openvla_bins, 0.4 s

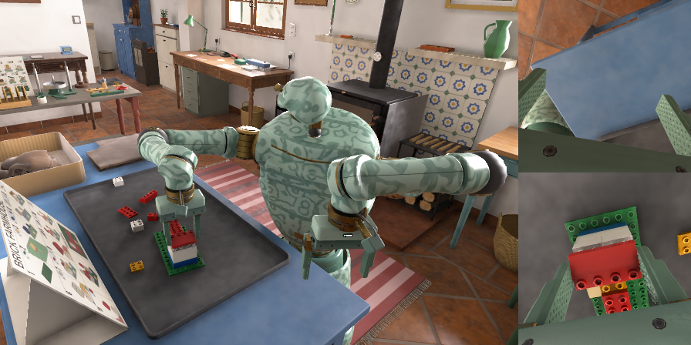R -198 166 888, -5 89 46, -89 17 -42, 62. L 152 196 682, -5 89 45, -99 -1 -10, 110. Base. Camera 664, 4 -89 -46

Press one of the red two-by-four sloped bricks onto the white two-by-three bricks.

128 133 130 129 128 129 121 128 128 128 128 128 128 255 128 128 128
